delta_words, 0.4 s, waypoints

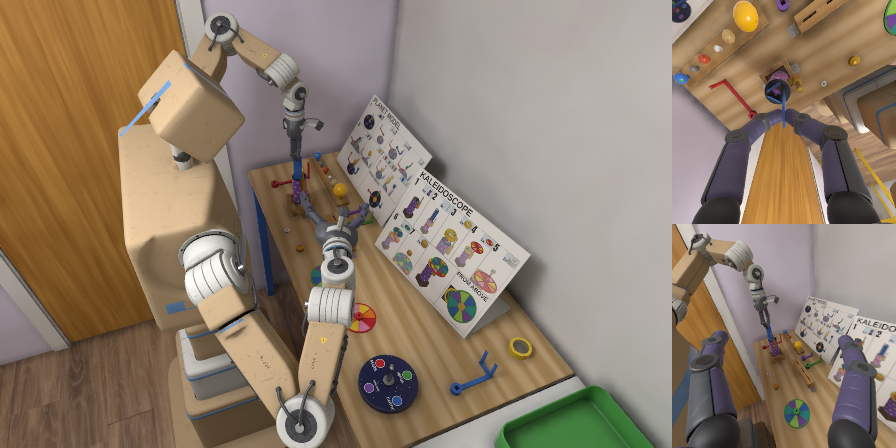R 12 695 778, -3 7 100, 98 21 1, 126, tips 0 -74 146, 0 74 147. L -108 862 1188, 0 100 2, -14 2 -99, 0, tips 0 7 145, 0 -7 146. Base. Camera 1098, 1 70 71, 100 -2 0

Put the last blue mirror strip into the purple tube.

R away 1 L right 1 down 58 tipaway 0t500488494i500517491 B500500500
